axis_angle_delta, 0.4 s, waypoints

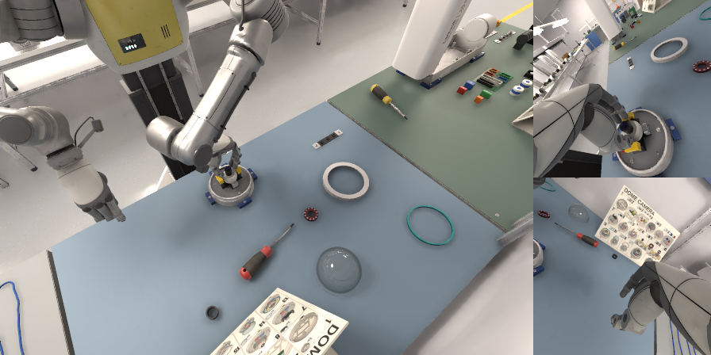R 516 -297 144, 0 1 -100, 100 0 0, 22, tips 14 24 134, 16 77 135, 7 47 80, -11 43 71. L 534 -5 95, 0 0 -100, 23 -97 0, 30, tips 15 -28 134, 25 -73 135, 7 -74 135, -11 -44 71. Base. Camera 1004 -169 705, -50 31 -81, 58 81 -4

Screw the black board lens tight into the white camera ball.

right position: 0.0 0.0 0.0; gripper: 2.2; thumb: 0.0 0.0 0.0; index: 0.0 0.0 0.0; middle: 0.0 0.0 0.0; ring: 0.0 0.0 0.0
left position: 0.1 -0.1 0.0; rotation: 0.00 0.00 1.00 50.5; gripper: 3.0; thumb: 0.0 0.0 0.0; ring: 0.0 0.0 0.0
